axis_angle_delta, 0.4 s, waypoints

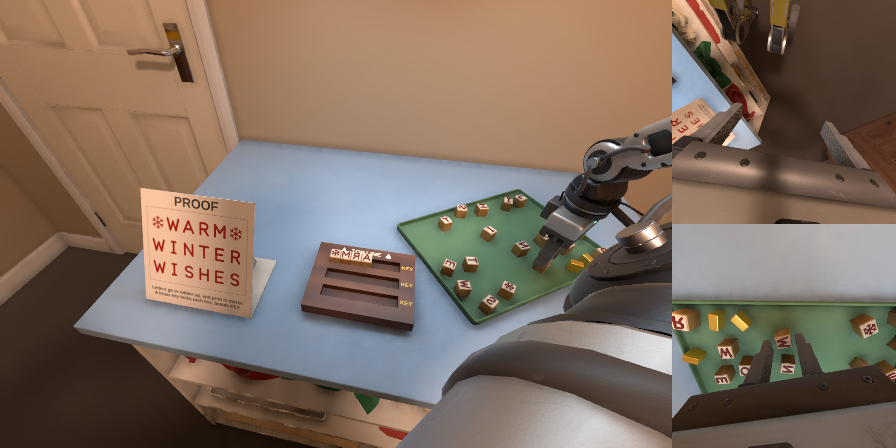R 160 -595 41, 0 0 -100, 3 100 0, 32. L 283 189 277, 0 0 -100, 0 100 0, 110. Base. Head -37 43. Camera 106 -50 473, 58 -44 -68, -61 -79 0

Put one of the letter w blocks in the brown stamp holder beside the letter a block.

right position: 0.0 -0.1 -1.0
base: 0.0 0.0 0.0
